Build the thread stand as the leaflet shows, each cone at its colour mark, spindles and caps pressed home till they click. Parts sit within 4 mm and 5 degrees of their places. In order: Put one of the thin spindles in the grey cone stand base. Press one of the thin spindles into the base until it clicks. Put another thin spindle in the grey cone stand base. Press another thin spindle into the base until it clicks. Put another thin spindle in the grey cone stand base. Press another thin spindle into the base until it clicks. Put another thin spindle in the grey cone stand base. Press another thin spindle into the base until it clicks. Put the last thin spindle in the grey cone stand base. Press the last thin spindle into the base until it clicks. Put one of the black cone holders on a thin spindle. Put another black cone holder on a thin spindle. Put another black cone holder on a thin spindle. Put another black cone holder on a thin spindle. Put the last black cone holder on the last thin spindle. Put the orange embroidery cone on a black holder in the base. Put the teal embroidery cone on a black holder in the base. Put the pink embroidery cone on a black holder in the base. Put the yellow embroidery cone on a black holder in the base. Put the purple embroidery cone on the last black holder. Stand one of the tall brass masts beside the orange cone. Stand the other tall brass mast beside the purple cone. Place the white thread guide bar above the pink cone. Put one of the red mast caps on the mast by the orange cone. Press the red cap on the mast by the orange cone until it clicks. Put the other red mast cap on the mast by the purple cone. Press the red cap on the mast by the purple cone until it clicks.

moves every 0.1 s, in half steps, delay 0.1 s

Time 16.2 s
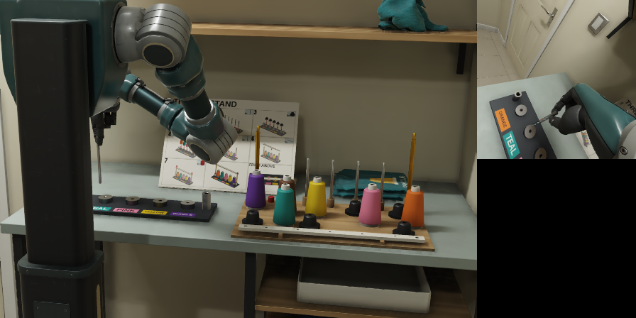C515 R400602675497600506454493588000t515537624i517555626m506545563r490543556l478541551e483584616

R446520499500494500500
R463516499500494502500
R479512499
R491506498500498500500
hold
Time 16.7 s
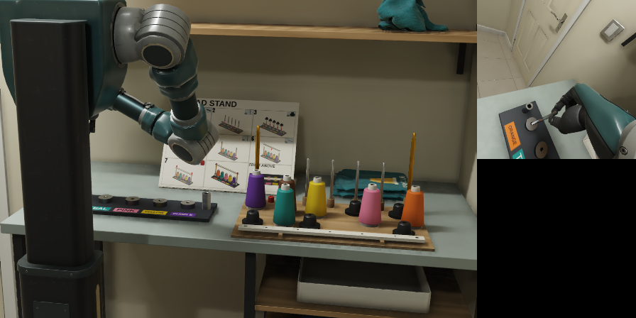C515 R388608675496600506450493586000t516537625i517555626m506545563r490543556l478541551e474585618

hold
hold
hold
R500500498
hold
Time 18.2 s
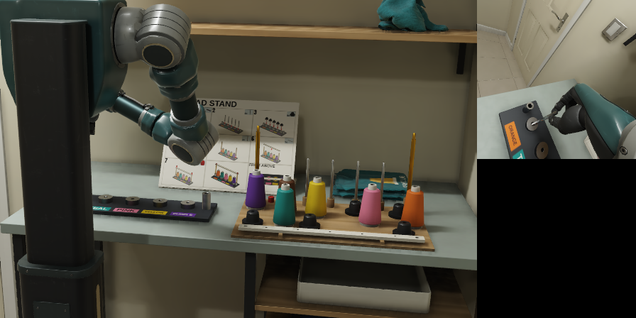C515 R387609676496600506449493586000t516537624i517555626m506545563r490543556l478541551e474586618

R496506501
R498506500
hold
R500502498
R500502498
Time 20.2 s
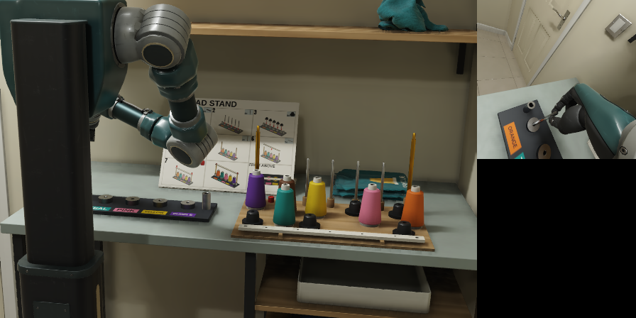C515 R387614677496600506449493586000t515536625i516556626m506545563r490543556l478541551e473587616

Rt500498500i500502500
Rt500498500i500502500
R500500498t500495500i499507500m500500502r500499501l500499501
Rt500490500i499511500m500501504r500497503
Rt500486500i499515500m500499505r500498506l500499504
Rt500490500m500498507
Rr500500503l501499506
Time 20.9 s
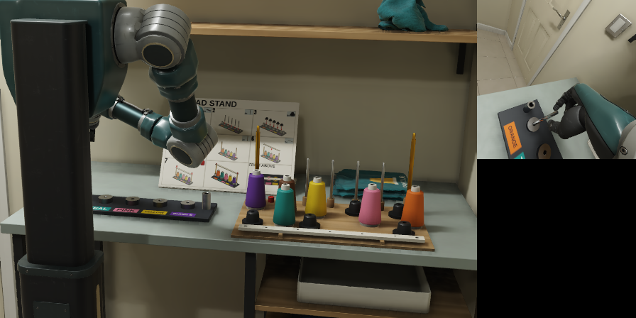C515 R387614677496600506449493586016t515526625i515567626m506545567r490540559l478540552e473587616

Rm500499505r500500502
Rm500500502r500500502l501499504
Rm500500502r500500502l500500502
R494500491r500500502
R488502482r500500502
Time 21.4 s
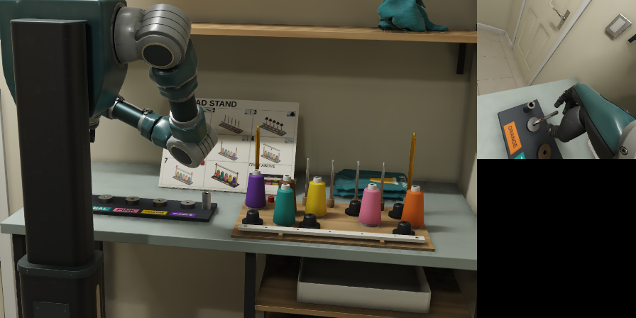C515 R387614677496600506449493586024t515520625i515574626m506543573r490540564l479539559e473587616

R487506480
R493508487
R497510495
R497512497
R498516499
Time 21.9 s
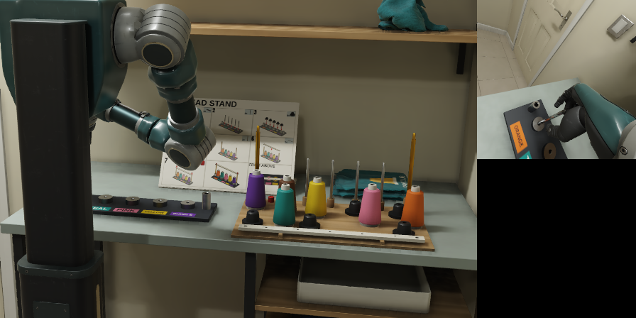C515 R385616674496600506449493586024t515520625i515574626m506543574r490540566l478539559e472588615

R500518498
R501520498m500501503
hold
hold
R501500496t501501500i500499500
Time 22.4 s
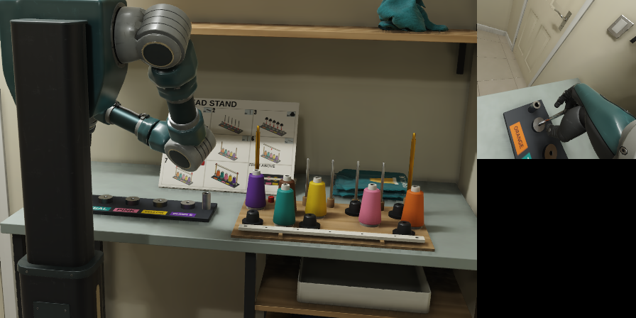C515 R385617674496600507449492586024t515520625i515574626m507543571r490540566l478539559e472588614

R501480496m499501505
R499460496t500501500m499500504
R500446498m500500501e501482520
R508454500m500500499e507482519
R519464504
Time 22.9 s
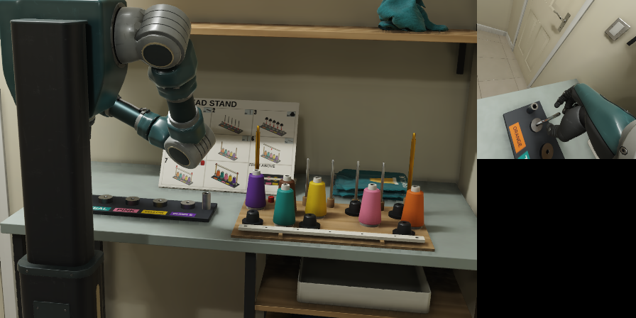C515 R385610674496600506449493586023t515521625i515573626m506544576r490540566l478539559e472587617

R541468509m500500499
R562464512
R584462517
R595462518500498500500
R601464517
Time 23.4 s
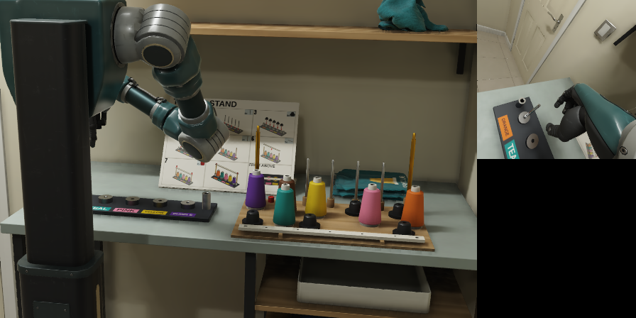C515 R398601677496600506449493586023t515521625i515573626m506544575r490540566l478539559e482583618

R604470514e586474483
R605476510e587474477
R607480507500498500500
R607482507
R607484507500500500500
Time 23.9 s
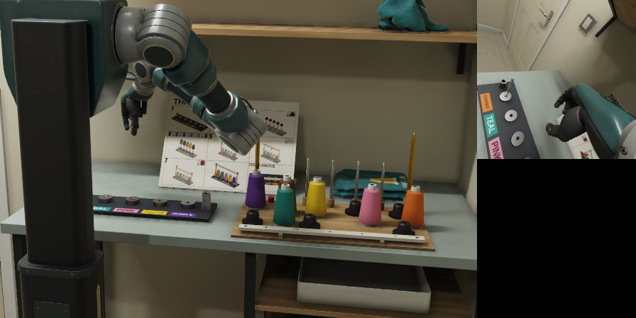C515 R427593681496600506448493585023t515521625i515573626m506544575r490540566l478539559e504577613

R604484506
R606484505
R606482505500502500500
R606482505
R606482505500502500500
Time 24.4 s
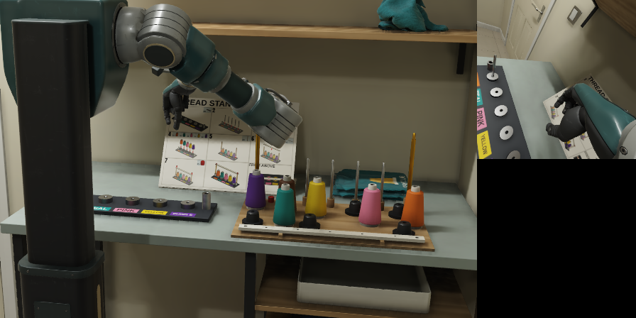C515 R456589683495600506449493585023t515521625i515573626m506544575r490540566l478539559e523569601

R606480505
R606480505500504500500
R606482505
R606484505
R607486507500502498500
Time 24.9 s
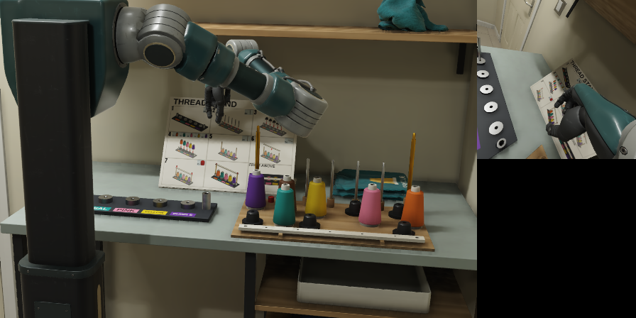C515 R486584684495600506451492587023t515521625i515573626m506544575r490540566l478539559e535560590

R606492505500504498500
R606498503
R607510501
R605522499502500500500
R600536496
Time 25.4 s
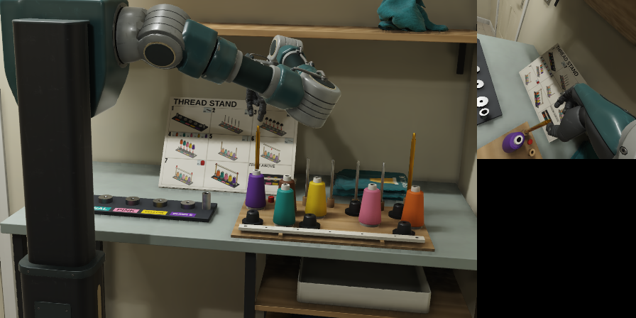C515 R515583686496600506452493588023t515521625i515573626m506544575r490540566l478539559e540553584

R595548492
R588558489500498498500
R581566487500496498500
R569566487502496500500
R557560488
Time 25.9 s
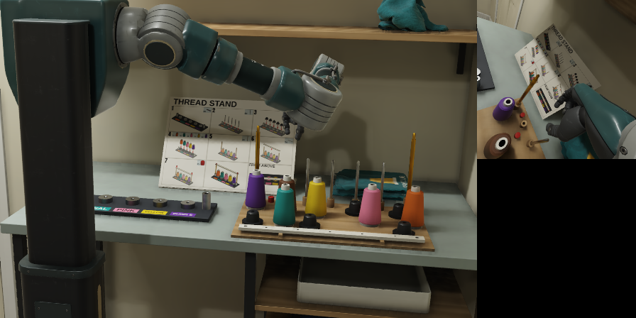C515 R541597684496600506451493587023t515521625i515573626m506544575r490540566l478539559e540555582

R539546491501498498500
R521532493
R507516494
hold
hold
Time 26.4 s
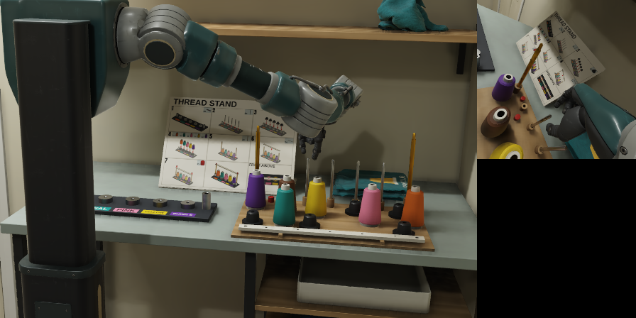C515 R551609682496600507449492586023t515521625i515573626m506544575r490540566l478539559e538558583

R498496499
R498498499t500504500i500496500
R496508501t500506500i500494500e498498509
R496518501i500494500
R496524499t500505500i500493500
R496526499t500505500i500494500
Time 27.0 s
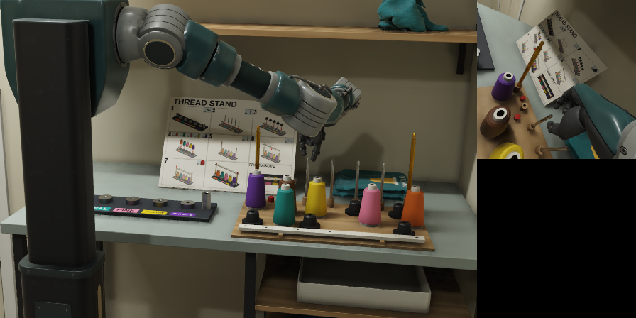C515 R551610682497600507449493586015t515526625i516568626m506544575r490540566l478539559e537558584

R498522499t500505500i500493500
R500516498t500505500i500493500
R497508497t500505500i501493500
Rt500505500i501493500
Rt500505499i501493499
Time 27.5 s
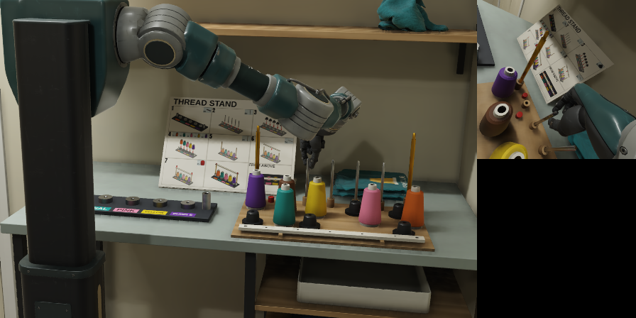C515 R551616682496600506449493586003t515533625i516558626m506544575r490540566l478539559e536561585

Rt500504500
Rt500505498i501494498m500500499
Rt501510497i502490497m500500497r500500498l501500498
Rt501513495i502487495r500500497
Rm500500497l501500497
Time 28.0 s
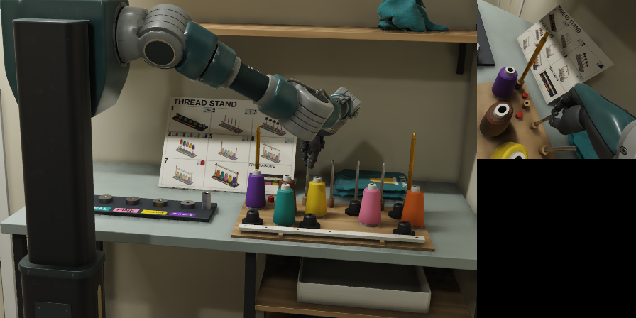C515 R551616682497600506449493586000t515536625i517554626m506544574r490540565l479539559e536561585

Rt502513496i502487495m500500497r500500497
Rm500500497r500500497l500500498
Rm500500497r500500497l500500498
hold
Rm500500497r500500497l500501498
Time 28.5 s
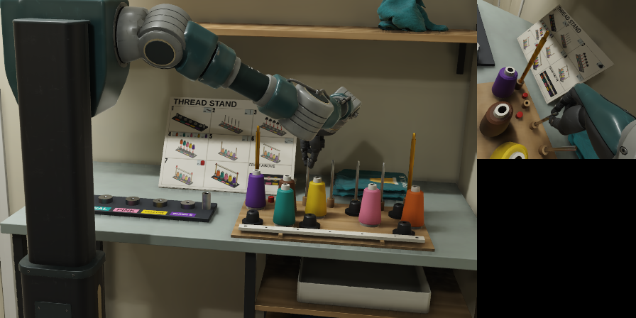C515 R550616682497600506449493586000t515536624i517553626m506544569r490540561l479539555e536561585

R495496497
Rm500500497r500501498l500501498
hold
Rm500501497r499501499l500501498
hold
R498492499
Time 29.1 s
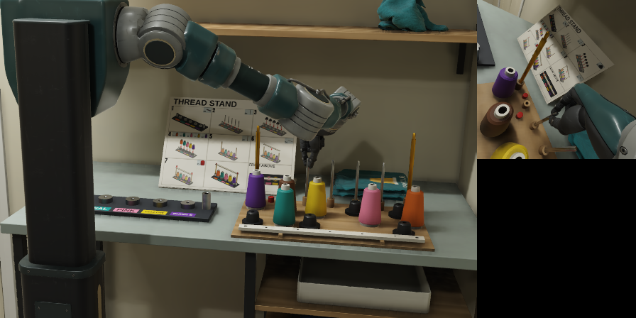C515 R550616682497600507449493586000t515536624i517554626m506544564r490541558l479541552e536561585

R498484499r500501499
R497474497
R497468497
R496464499t503513496r500502499
R487460505
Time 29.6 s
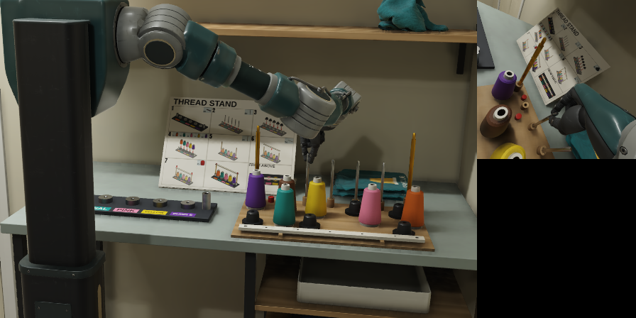C515 R550612682497600506449493586000t515536624i517554626m506545563r490542556l478541551e537559584

R472460513
R458462522500498500500
R442462533
R427462540498498500500
R416462543
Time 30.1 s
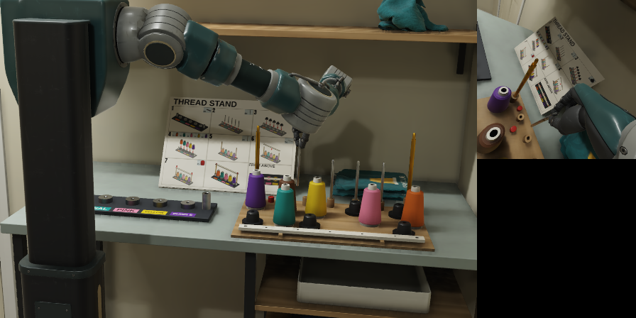C515 R542602687497600507449493586000t515536624i517554626m506545563r490543556l478541551e537557586

R407462543500498500500
R400468537502496500500
R396476529
R393486518500498500500
R388494504e486510518
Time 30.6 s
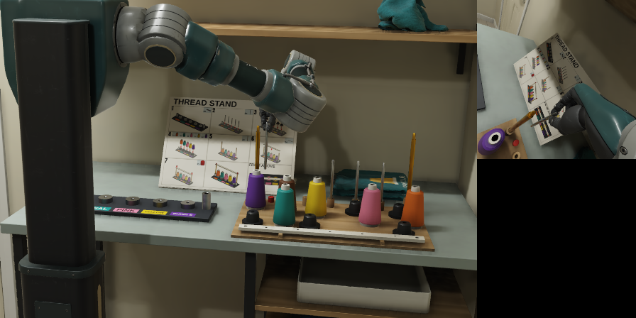C515 R521594698496600506447493584000t515536624i517554626m506545563r490543556l478541551e533559596

R388500494
R390504486
R390508477
R391508473500502500500
R393508472
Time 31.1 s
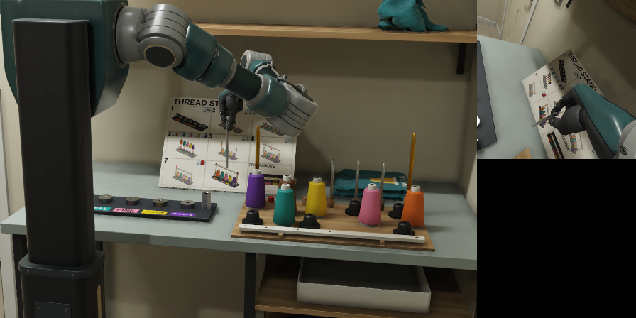C515 R489594697496600506446493584000t515536624i517554626m506545563r490543556l478541551e529563599

R390510471
R392508469498502500500
R393508466
R393508466500502500500
R393510466500502500500
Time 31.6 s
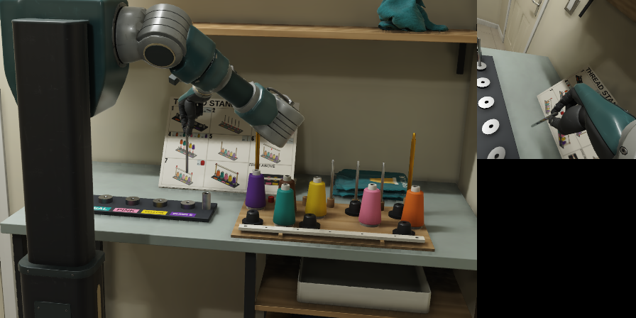C515 R460597690496600506448493585000t515536624i517554626m506545563r490543556l478541551e521570602

R392512469
R392512469
R393516466500502500500
R395518466
R400522469
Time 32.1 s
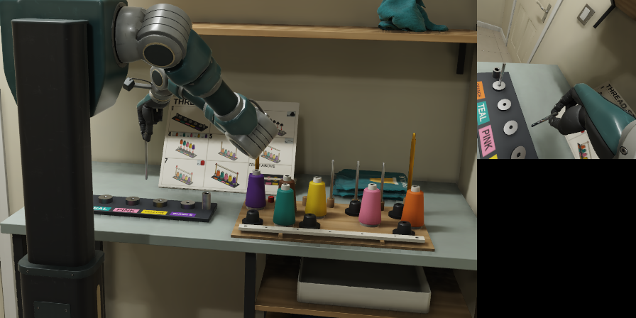C515 R432600682496600506449493586000t515536624i517554626m506545563r490543556l478541551e507579608

R409522471
R422522474
R438520480
R455518486t503513496i501488496
R473514490
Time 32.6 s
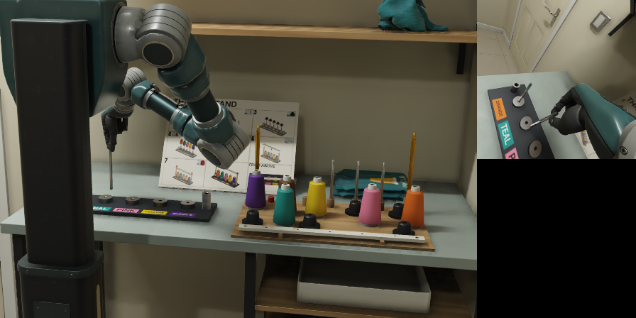C515 R410606675496600506449493586000t515536624i517554626m506545563r490543556l478541551e491586611

R486508493
R493502496
hold
Rt501509497i501490497
Rt500506498i501493498m500500501r500499501l500500501
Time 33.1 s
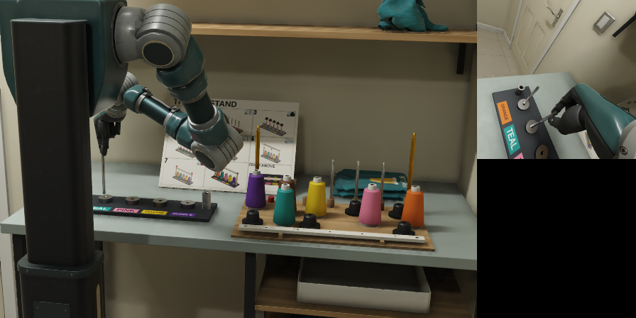C515 R406608674496600506449493586000t517536624i516554626m506545563r490543556l478541551e488587610

Rm500499502r500499502
Rt500507498m500499503r500499503l501499502
R498500500t500508498i501494498
hold
hold
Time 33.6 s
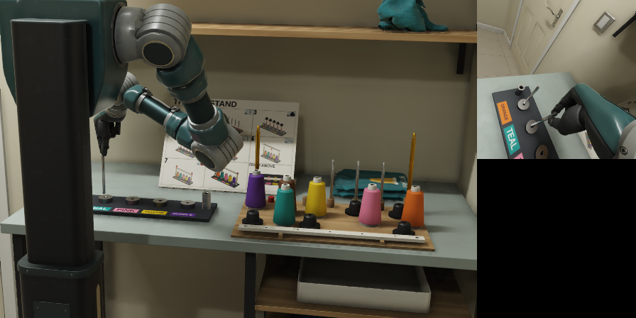C515 R406608674496600506449493586000t517535625i516553626m506544565r490542559l479541553e488587610

R500500498
hold
hold
R499502496
R501504496
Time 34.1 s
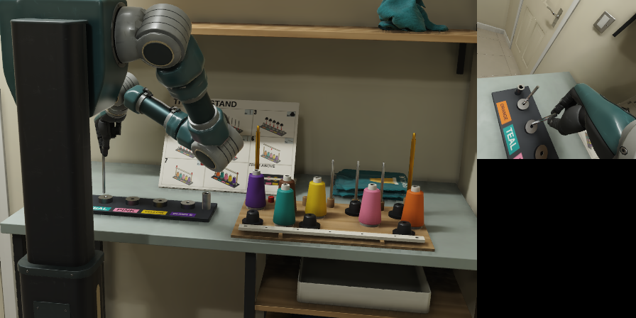C515 R406608674496600506449493586000t517534625i517552626m506544566r490542559l479540553e488587610

R503506495
R503506495
R503506495
R501506496
R500506498t499510497i500497499m500500501l500500501
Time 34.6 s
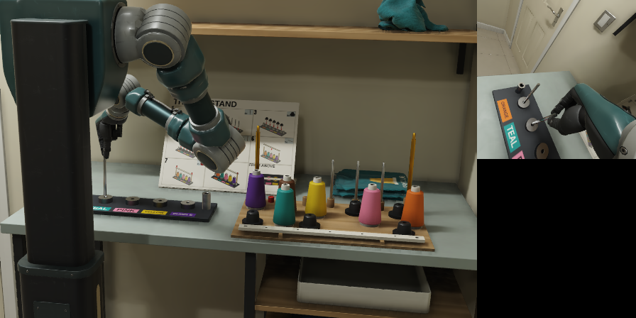C515 R407610674496600506449493586000t517534625i517552626m506544566r490542559l479540553e490588609

R500504498
R500502498
R498502499
R498504499
hold
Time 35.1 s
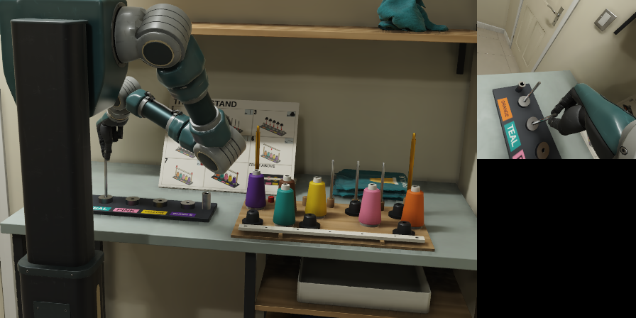C515 R408611673496600506449493586000t515534625i516552626m506544567r490542559l479540554e490588608

R498502499
R498502499
R496506501
R495506503
R493506506
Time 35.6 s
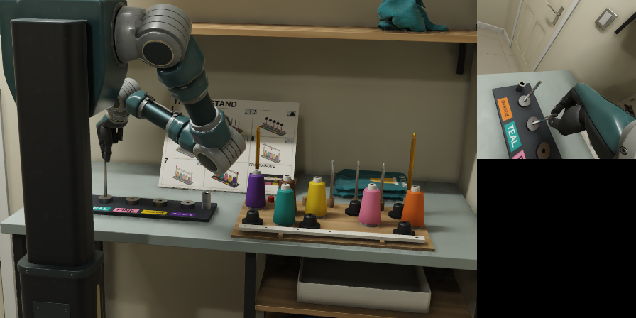C515 R408612674496600506449493586000t515534625i516552626m506544567r490542559l478540554e490588608

R493506506
R493506504
hold
Rt502511497i501496499
hold
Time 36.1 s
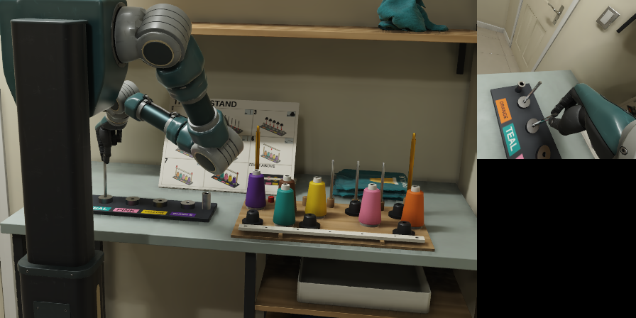C515 R406614675496600506449493586000t515534625i516552626m506544567r490542559l478540554e489588609

Ri501495498l500500499
R498500499t501505499i500496499
R498502499t500499500i500499500l500500501
Rt500499500i500501500l500500501
Rt500498500i500501500
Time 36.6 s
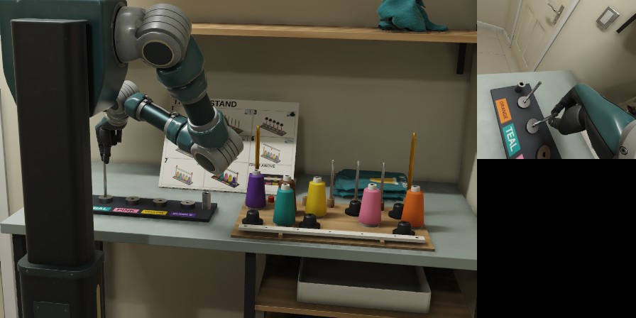C515 R406614675496600506449493586000t515534625i516554626m506544567r490542559l478540553e489588609

Rt500498500i499502500
Rt500498500i499505501
Rt500494499i498514499m500500503r500500502l500500501
Rt500488499i498522498m500500505l501499503
Rt500487499i499519498m500500502l501499504
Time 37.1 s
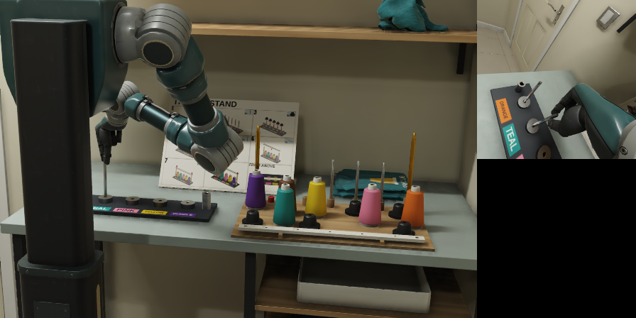C515 R406614675496600506449493586006t514530625i516556627m506544567r490542559l478540554e488588609

Rt501492500i500511500m500500502r500500502l501499503
Rt501499500m500500502l500500502
Rm500500504r500500502l500500502
Rt500502500i500499500r500500502
hold
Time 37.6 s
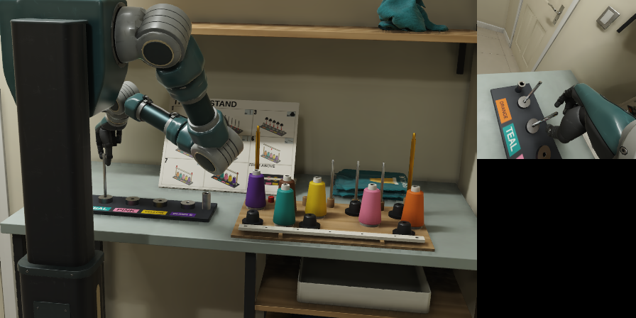C515 R406614675496600506449493586025t515519624i515574625m506544572r490542563l479539559e488588609

Rr500499501
Rr500499501
hold
Rr500499501
R497500495
